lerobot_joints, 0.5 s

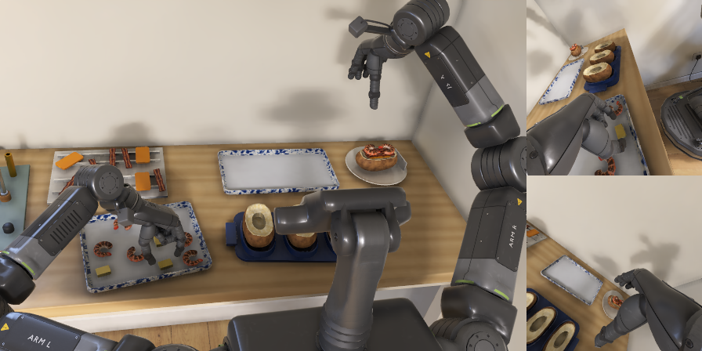R joints 133 32 -74 70 -98 103 -143, 560 -201 1227, 0 0 -100, 100 0 0, 96, tips 15 -12 123, 21 106 124, 4 106 125, -13 107 122, -28 104 102. L joints 85 61 -66 103 116 -77 -29, 440 213 899, -22 -7 -97, -29 96 0, 25, tips 15 -19 125, 15 -74 126, 7 -44 74, -10 -40 66, -22 -39 59. Torso joints 187. Base. Camera -291 246 1732, 74 -23 -63, -20 -97 11
{"right_j1.pos": 132.7, "right_j2.pos": 31.6, "right_j3.pos": -73.7, "right_j4.pos": 69.6, "right_j5.pos": -97.8, "right_j6.pos": 102.6, "right_j7.pos": -143.2, "right_grip.pos": 100, "right_thumb_x.pos": 14.9, "right_thumb_y.pos": -12.0, "right_thumb_z.pos": 123.1, "right_index_x.pos": 21.1, "right_index_y.pos": 105.6, "right_index_z.pos": 124.2, "right_middle_x.pos": 3.9, "right_middle_y.pos": 106.3, "right_middle_z.pos": 125.3, "right_ring_x.pos": -12.5, "right_ring_y.pos": 106.7, "right_ring_z.pos": 121.6, "right_little_x.pos": -28.1, "right_little_y.pos": 104.4, "right_little_z.pos": 102.2, "left_j1.pos": 84.5, "left_j2.pos": 61.5, "left_j3.pos": -65.9, "left_j4.pos": 103.0, "left_j5.pos": 115.6, "left_j6.pos": -77.2, "left_j7.pos": -29.1, "left_grip.pos": 26, "left_thumb_x.pos": 15.1, "left_thumb_y.pos": -19.0, "left_thumb_z.pos": 124.5, "left_index_x.pos": 15.1, "left_index_y.pos": -74.1, "left_index_z.pos": 125.5, "left_middle_x.pos": 6.6, "left_middle_y.pos": -43.5, "left_middle_z.pos": 73.9, "left_ring_x.pos": -9.9, "left_ring_y.pos": -39.8, "left_ring_z.pos": 65.7, "left_little_x.pos": -21.6, "left_little_y.pos": -39.3, "left_little_z.pos": 59.2, "t1.pos": 186.5, "forward.pos": 0.0, "left.pos": 0.0, "turn_left.pos": 0.0}

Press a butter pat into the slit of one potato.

{"right_j1.pos": 132.7, "right_j2.pos": 31.6, "right_j3.pos": -73.7, "right_j4.pos": 69.6, "right_j5.pos": -97.8, "right_j6.pos": 102.6, "right_j7.pos": -143.2, "right_grip.pos": 100, "right_thumb_x.pos": 14.9, "right_thumb_y.pos": -12.0, "right_thumb_z.pos": 123.1, "right_index_x.pos": 21.1, "right_index_y.pos": 105.6, "right_index_z.pos": 124.3, "right_middle_x.pos": 3.9, "right_middle_y.pos": 106.3, "right_middle_z.pos": 125.3, "right_ring_x.pos": -12.6, "right_ring_y.pos": 106.7, "right_ring_z.pos": 121.6, "right_little_x.pos": -28.2, "right_little_y.pos": 104.3, "right_little_z.pos": 102.2, "left_j1.pos": 82.2, "left_j2.pos": 61.4, "left_j3.pos": -66.4, "left_j4.pos": 103.0, "left_j5.pos": 114.4, "left_j6.pos": -75.5, "left_j7.pos": -30.8, "left_grip.pos": 26, "left_thumb_x.pos": 15.1, "left_thumb_y.pos": -18.8, "left_thumb_z.pos": 124.5, "left_index_x.pos": 15.0, "left_index_y.pos": -74.5, "left_index_z.pos": 125.6, "left_middle_x.pos": 6.0, "left_middle_y.pos": -43.1, "left_middle_z.pos": 74.3, "left_ring_x.pos": -9.9, "left_ring_y.pos": -39.7, "left_ring_z.pos": 65.7, "left_little_x.pos": -21.4, "left_little_y.pos": -39.1, "left_little_z.pos": 59.3, "t1.pos": 186.6, "forward.pos": 0.1, "left.pos": 0.1, "turn_left.pos": 0.0}
